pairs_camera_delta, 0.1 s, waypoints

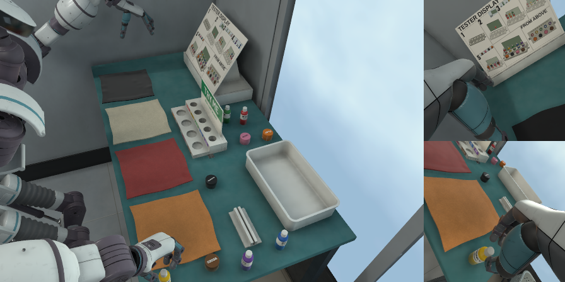R -136 345 857, 5 77 64, 63 -52 58, 33, tips 21 32 153, 30 84 154, 6 85 154. L -365 -527 1546, -4 71 70, -93 24 -29, 119, tips 21 13 152, 30 -130 154, 6 -130 154. Base. Camera 968, 4 -71 -70

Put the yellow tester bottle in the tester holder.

R: position x=-2 y=+7 z=+8 rotation rx=+0.4 ry=+0.4 rz=+0.1 grip=-1 thumb thumb_x=+0 thumb_y=+3 thumb_z=+0 index index_x=+0 index_y=-2 index_z=-1 middle middle_x=+0 middle_y=-2 middle_z=+0 | L: position x=+0 y=+0 z=+0 | base forward=+0 left=+0 turn_left=+0.0
